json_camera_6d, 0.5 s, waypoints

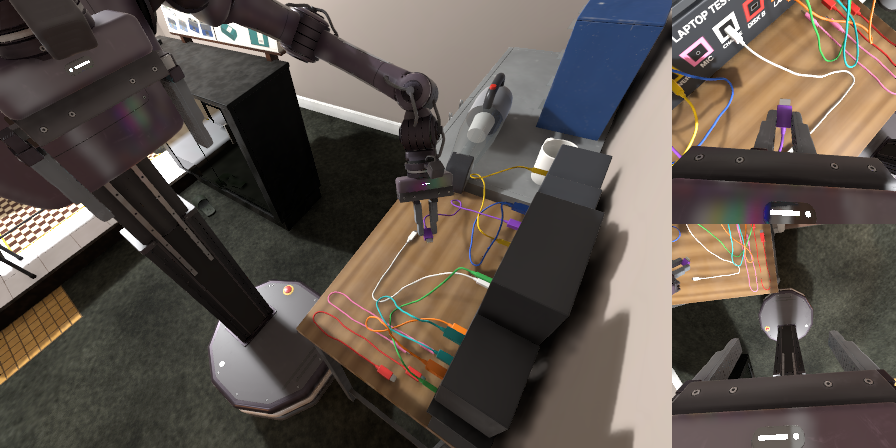R -184 -56 318, 15 62 77, -61 67 -42, 110. L 203 11 706, 16 94 29, -99 14 9, 18. Base. Camera 676, -16 -62 -77
{"right": {"position": [-0.184, -0.056, 0.318], "rotation": [0.774, 0.410, -0.483, -0.615, 0.670, -0.416], "gripper": 0.110}, "left": {"position": [0.203, 0.011, 0.706], "rotation": [-0.047, 0.301, -0.952, -0.986, 0.138, 0.092], "gripper": 0.018}, "base": [0.000, 0.000, 0.000]}

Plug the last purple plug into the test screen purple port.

{"right": {"position": [-0.184, -0.056, 0.318], "rotation": [0.773, 0.409, -0.484, -0.615, 0.670, -0.416], "gripper": 0.110}, "left": {"position": [0.201, -0.002, 0.627], "rotation": [0.331, 0.171, -0.928, -0.849, 0.482, -0.214], "gripper": 0.009}, "base": [0.000, 0.000, 0.000]}
